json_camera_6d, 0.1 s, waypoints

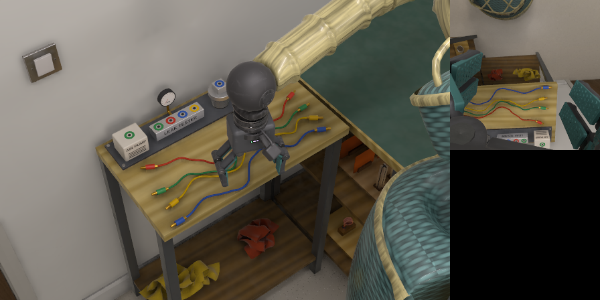R 50 39 1347, 2 65 76, -97 21 -15, 102. Camera 1389, -2 -65 -76
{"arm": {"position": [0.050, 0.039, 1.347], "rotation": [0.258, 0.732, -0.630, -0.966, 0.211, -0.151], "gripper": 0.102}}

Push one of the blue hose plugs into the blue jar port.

{"arm": {"position": [0.059, 0.033, 1.366], "rotation": [0.196, 0.744, -0.639, -0.980, 0.163, -0.111], "gripper": 0.091}}
